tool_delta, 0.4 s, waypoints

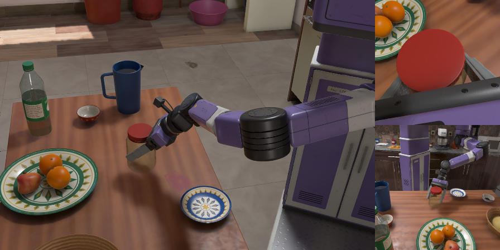R -134 885 1119, -69 70 19, 27 0 96, 89. Camera 964, 2 58 82, 100 -3 0

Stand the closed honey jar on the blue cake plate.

R498471430508500492490
